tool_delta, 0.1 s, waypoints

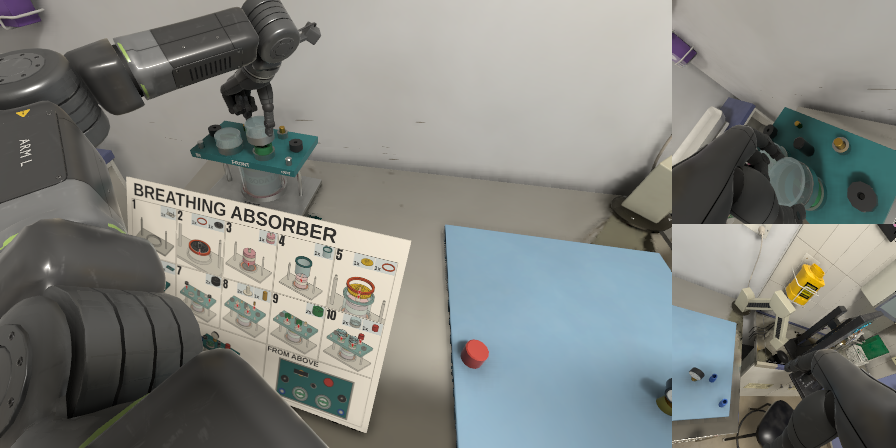R 537 66 -56, 0 100 0, 66 0 75, 96, tips 15 -12 123, 21 106 124, 4 106 125, -13 107 122, -28 104 102. L -164 328 622, 0 100 -1, 72 -1 -69, 34, tips 15 -14 124, 15 -80 125, 6 -45 63, -10 -42 56, -22 -42 51. Base. Head 41 45. Camera 550, 0 71 70, 100 0 0

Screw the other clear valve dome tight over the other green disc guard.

R500500500500500500500t500500500 L500500502500500500485t501489499i501510499m500501500r500500500l500500500 B500500500
